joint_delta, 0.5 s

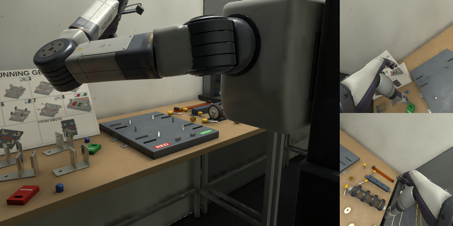R joints 80 75 -39 110 81 -98 29, 482 -396 1164, 0 0 -100, 100 1 0, 96, tips 15 -12 123, 21 106 124, 4 106 125, -13 107 122, -28 104 102. L joints 80 36 -50 101 55 -103 48, 600 175 1111, 0 0 -100, -100 -1 0, 95, tips 15 9 124, 24 -100 126, 6 -103 125, -10 -40 67, -21 -39 60. Torso joints 658. Base. Camera -287 601 1164, 76 -60 -25, -62 -78 -2

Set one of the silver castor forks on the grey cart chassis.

R397586501573637659324500 L453644472600482488651466t500484501i500516500m500517500r500500500l500500499 T499
